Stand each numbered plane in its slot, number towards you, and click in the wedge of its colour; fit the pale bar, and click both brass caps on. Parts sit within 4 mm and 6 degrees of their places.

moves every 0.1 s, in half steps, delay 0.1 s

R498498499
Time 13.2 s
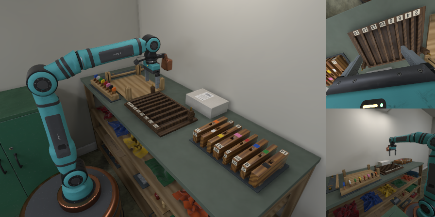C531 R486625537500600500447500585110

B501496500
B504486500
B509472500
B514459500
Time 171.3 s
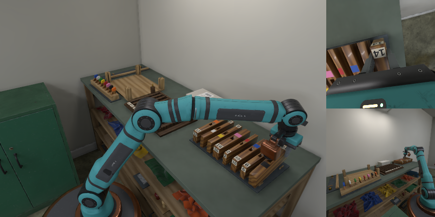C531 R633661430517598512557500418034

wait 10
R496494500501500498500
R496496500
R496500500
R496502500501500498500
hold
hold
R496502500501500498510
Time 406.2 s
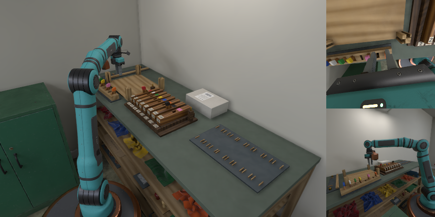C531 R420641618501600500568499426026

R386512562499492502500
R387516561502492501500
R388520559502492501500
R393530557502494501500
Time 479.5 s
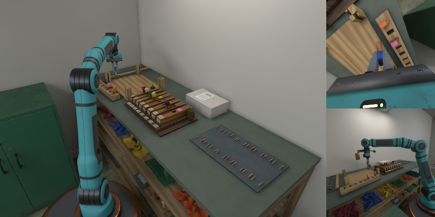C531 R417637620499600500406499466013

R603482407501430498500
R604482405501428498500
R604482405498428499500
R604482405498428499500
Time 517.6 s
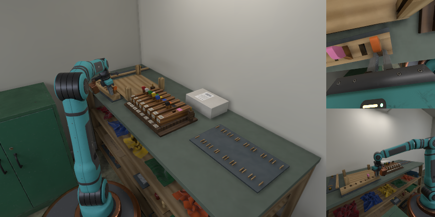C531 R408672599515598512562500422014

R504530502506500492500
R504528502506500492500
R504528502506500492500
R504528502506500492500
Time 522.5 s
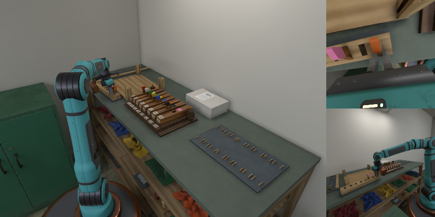C531 R408672599513599510562500422013

R502528501508500491500
R502528501506500492500
R502528501506500492500
R502528501506502492500
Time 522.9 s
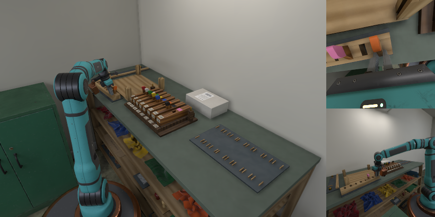C531 R408672599517598514562500422013

R502528501506502492500
R504528502506502492500
R504528502506500492500
R504528502506500492500
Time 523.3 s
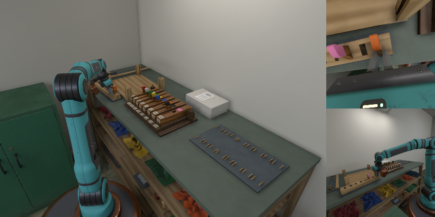C531 R408672599521596516562500422014

R504528502506500492500
R504528502506500492500
R504528502506500492500
R504528502506500492500
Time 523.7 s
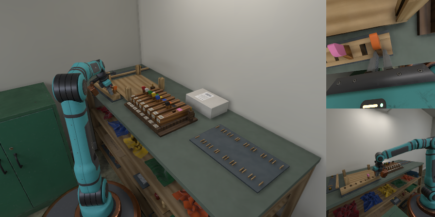C531 R408671599524595519562500422013

R504528502506500492500
R504528502506502492500
R504528502506502492500
R504528502506500492500
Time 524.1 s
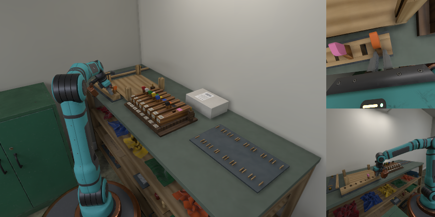C531 R408671599528593523562500422014

R504528502505500493500
R504528502504500495500
hold
hold
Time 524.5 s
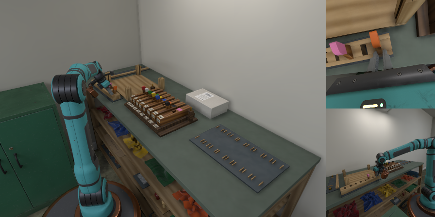C531 R408671599532591525562500422014

hold
R502514501491502511510
R500500500481502524507
R500498500472500534500
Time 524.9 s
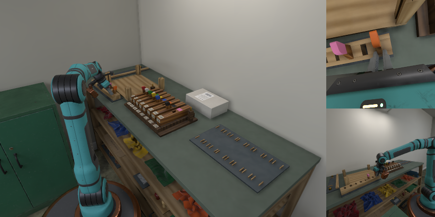C531 R408671599531592525562500422014

R501498498472500536500
R502498496472500536500
R500498496474500535500
R499498497482500523500
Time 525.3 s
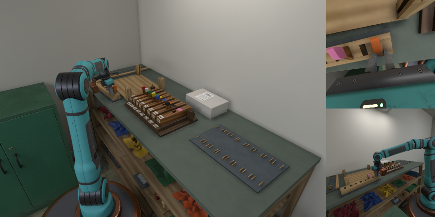C531 R408672599511599509562500421020

R499498497491500511500
hold
hold
hold
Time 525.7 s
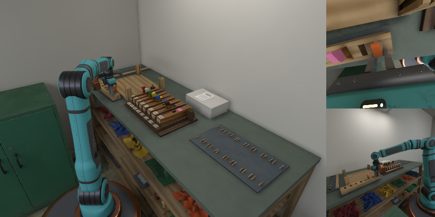C531 R408672599500600500562500422020

hold
R499516497
R502530496
R502530496501500498500
R502530496502500496480
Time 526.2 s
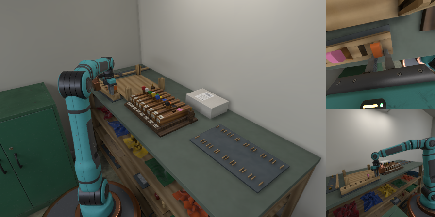C531 R408672599501600501562500421020

R501530498505500493500
R501530498505500493500
R500530500506500492500
R500530500506500492500
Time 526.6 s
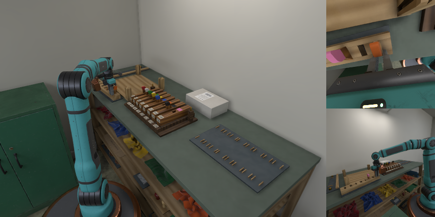C531 R408672599503600502562500422014

R500530500506500492500
R500530500506500492500
R500528500506500492500
R500528500508500492500
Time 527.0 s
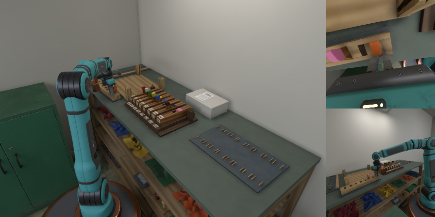C531 R408672599506600505562500422014

R502528501508500492500
R502528501508500492500
R502528501507500490500
R502528501507500490500
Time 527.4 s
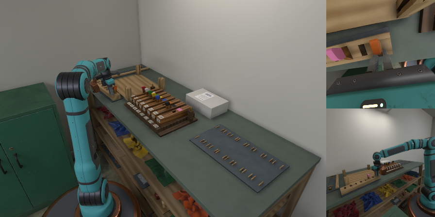C531 R408672599510599508562500422014

R502528501507500490500
R502528501508500492500
R502528501508500492500
R502528501506500492500
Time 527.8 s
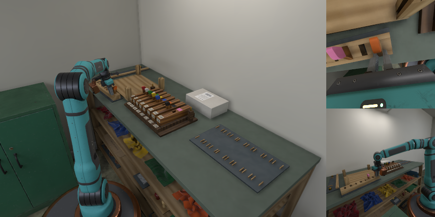C531 R408672599514598511562500422014

R502528501506500492500
R502528501506500492500
R504528502506500492500
R504528502506500492500
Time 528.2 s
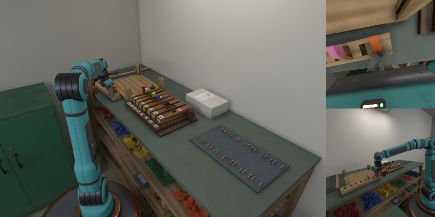C531 R408672599518597514562500422014

R504528502506500492500
R504528502506500492500
R504528502506500492500
R504528502506500492500
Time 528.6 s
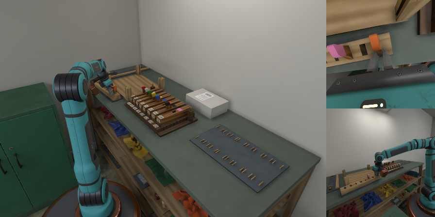C531 R408672599522596517562500422014

R504528502506500492500
R504528502506500492500
R504526502506500492500
R504526502506500492500
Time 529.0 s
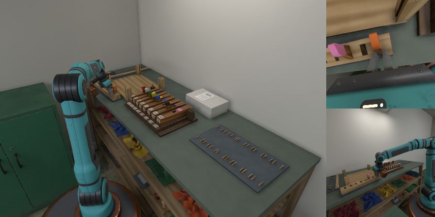C531 R408671599525595520562500422014

R504526502506500492500
R504526502506500492500
R504526502506500492500
R504526502506500492500
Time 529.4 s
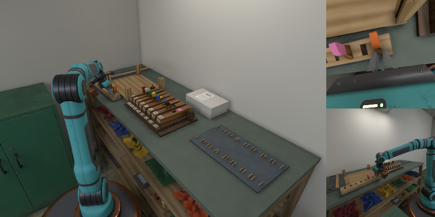C531 R408671599529593523562500422014

hold
hold
hold
R504512502491502511510
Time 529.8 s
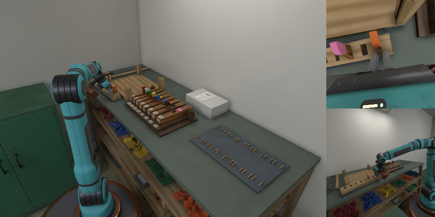C531 R408671599532591526562500422014

R501500498481502524507
R501498498472500534500
R501498498472500536500
R499498497472500536500
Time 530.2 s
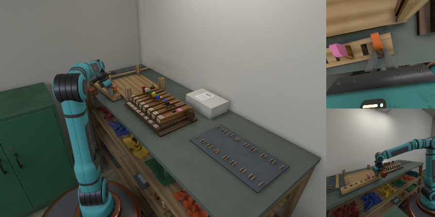C531 R408671599522596517562500421021

R499498497474500535500
R499496497481500524500
hold
hold
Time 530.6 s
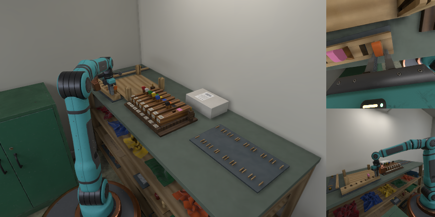C531 R408672599502600502562500422021

hold
hold
R499518497
R500534496
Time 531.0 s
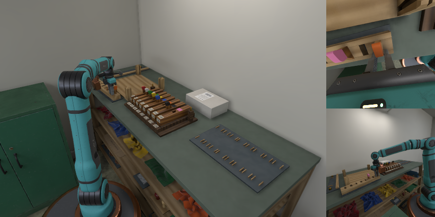C531 R408671599500600500562500421021

R500532496503500497500
R500532496504500495480
R502530496505500493500
R501532498505500493500
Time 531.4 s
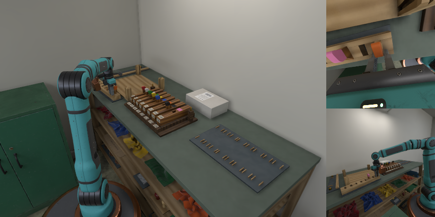C531 R408672599502600502562500421015

R497532501505500493500
R497530501505500493500
R497530501505500493500
R497530501506500492500
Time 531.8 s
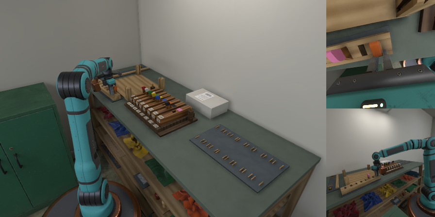C531 R408672599505600504562500421014

R497530501506500492500
R499530502506500492500
R499530502506500492500
R499530502508500492500
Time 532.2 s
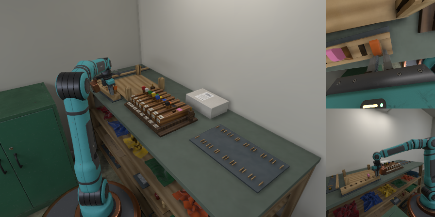C531 R408672599509599507562500421014

R499530502508500492500
R499530502506500492500
R499530502506500492500
R499530502506500492500
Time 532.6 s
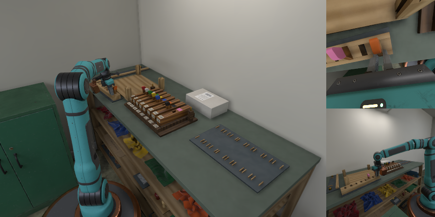C531 R408672599513599510562500421014

R499530502506500492500
R498530504506500492500
R498530504506500492500
R498530504506500492500
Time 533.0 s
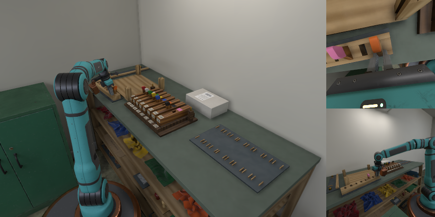C531 R408672599517598513562500421014

R500530504508500492500
R501530503506500492500
R501530503505500493500
R500530504505498493500
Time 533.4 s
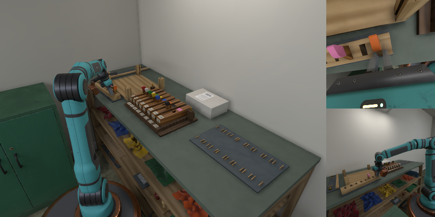C531 R408672599521596516562500421014

R500530504505498493500
R500528504506500492500
R500528504506500492500
R500528504506500492500
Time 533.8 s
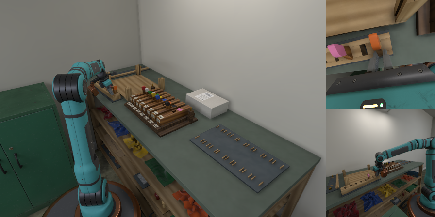C531 R408671599524595519562500422014

R500528504506500492500
R500528504508500492500
R500528504505500493500
R500528504505500493500
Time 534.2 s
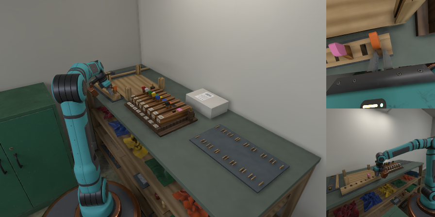C531 R408671599528593523562500421014

R500528504505500493500
R500528504505500493500
R502528505504498495500
hold
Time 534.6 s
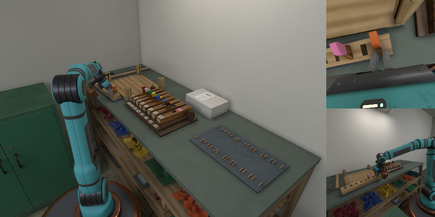C531 R408671599532591525562500421014

hold
hold
R499514502491500511510
R497502501481500524507
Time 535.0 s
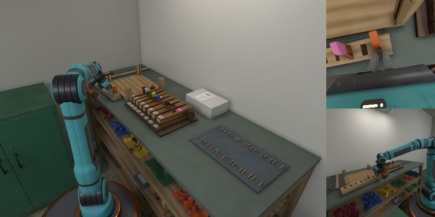C531 R408671599532591526562500422014

R500500500472500534500
R501500498472500536500
R501498498472500536500
R499498497475500533500
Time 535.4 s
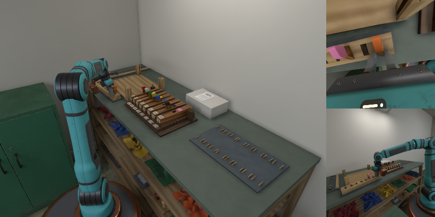C531 R408672599514599511562500422021

R499498497484500523500
R499498497491500511500
hold
hold
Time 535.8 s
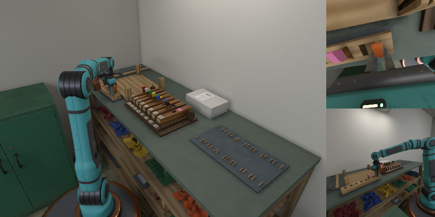C531 R408672599501600500562500422021

hold
R502512496
R502528494
R502528494503500499500
R502528494502500494480
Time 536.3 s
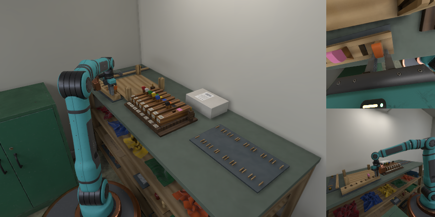C531 R408672599501600501562500422020

R502528496505500493500
R500528500505500493500
R500528500505500493500
R500528500506500492500
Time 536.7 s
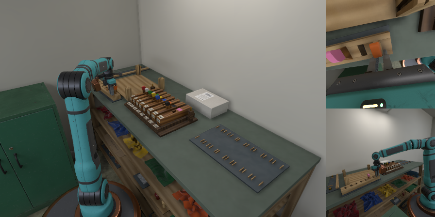C531 R408672598503600502562500422014

R500528500508500492500
R500528500508500491500
R500528500508500491500
R500528500508500491500
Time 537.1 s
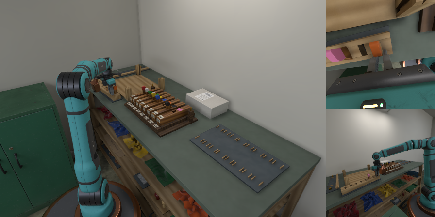C531 R408672598506600505562500422014

R500528500506500492500
R500528500506500492500
R502528501506500492500
R502528501508500492500
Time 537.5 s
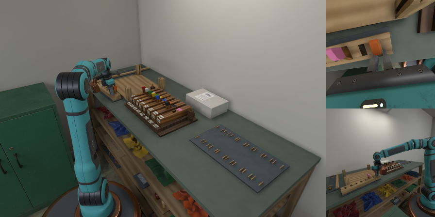C531 R408672598510599508562500422014

R502528501508500492500
R501526503508500492500
R501526503508500491500
R501526503508500491500
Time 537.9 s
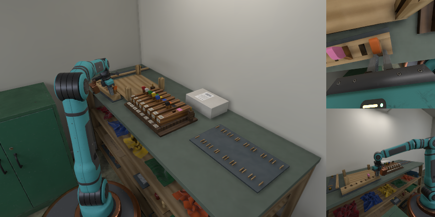C531 R408672598514598511562500422014

R501526503508500491500
R501526503506500492500
R501526503506500492500
R501526503506500492500
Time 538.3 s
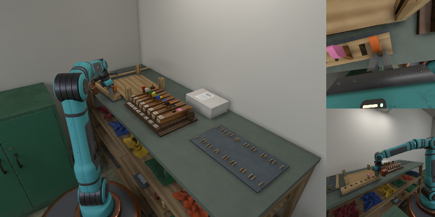C531 R408672598518597515562500422014

R501526503508500492500
R503526503508500492500
R503526503508500492500
R503526503506500492500
